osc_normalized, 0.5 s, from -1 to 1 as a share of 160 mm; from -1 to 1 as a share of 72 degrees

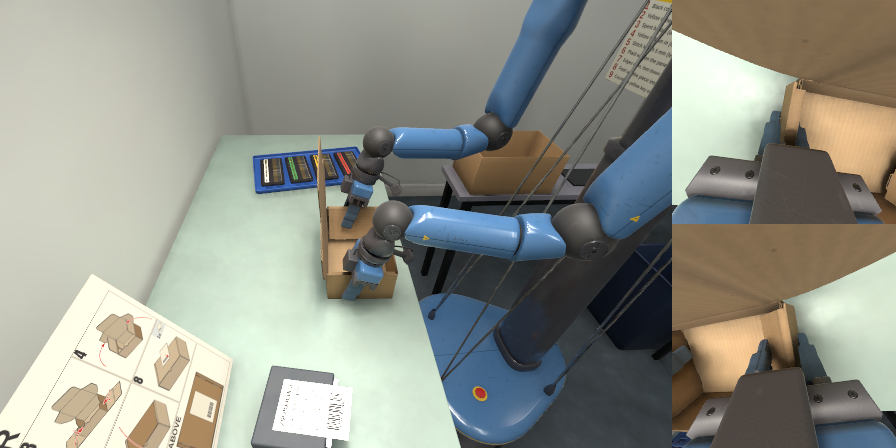R 523 -122 56, 32 11 -94, -9 -99 -15, 38. L 545 96 24, 32 -3 -95, -9 -100 1, 13. Base. Camera 639 563 635, -9 -75 -65, -99 11 2

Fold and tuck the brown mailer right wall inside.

[-0.002, -0.074, -0.072, -0.127, 0.005, 0.000, 0.58, 0.000, 0.000, 0.000, 0.000, 0.000, 0.000, 0.92, 0.000, 0.000, 0.000]
